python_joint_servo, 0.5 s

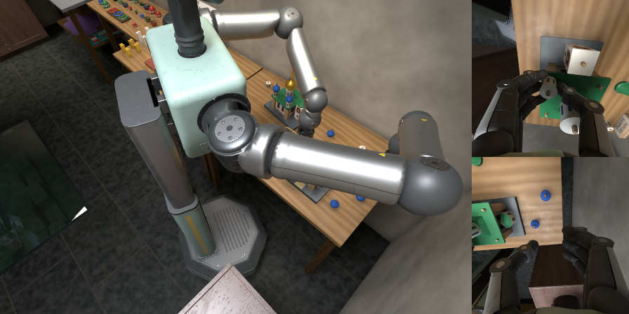R joints 106 49 -125 100 -65 6 -152, 524 -322 1032, 0 0 -100, 36 -93 0, 39, tips 0 -29 145, 23 27 147, 0 28 147, -23 27 146. L joints 87 -3 -117 95 -61 -2 30, 384 -79 940, -5 -4 -100, 92 38 -7, 20, tips 0 17 144, 23 -13 145, 0 -20 147, -23 -12 145. Torso joints 893. Base. Camera -33 -574 1865, 16 54 -82, 93 -36 -5
right.servo_j([1.841, 0.858, -2.180, 1.750, -1.138, 0.099, -2.653])
right.gripper.move(0.039)
right.move_thumb(0.000, -0.029, 0.145)
right.move_index(0.023, 0.027, 0.147)
right.move_middle(0.000, 0.028, 0.147)
right.move_ring(-0.023, 0.027, 0.146)
left.servo_j([1.526, -0.058, -2.038, 1.663, -1.062, -0.043, 0.532])
left.gripper.move(0.020)
left.move_thumb(0.000, 0.017, 0.144)
left.move_index(0.023, -0.013, 0.145)
left.move_middle(0.000, -0.020, 0.147)
left.move_ring(-0.023, -0.012, 0.145)
torso.move(0.893)
base.move(0.000, 0.000, 0.000)

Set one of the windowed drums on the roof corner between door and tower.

right.move_index(0.023, 0.027, 0.146)
right.move_ring(-0.023, 0.028, 0.146)
left.servo_j([1.514, -0.061, -2.047, 1.651, -1.054, -0.050, 0.525])
left.gripper.move(0.005)
left.move_thumb(0.000, 0.012, 0.142)
left.move_middle(0.000, -0.009, 0.143)
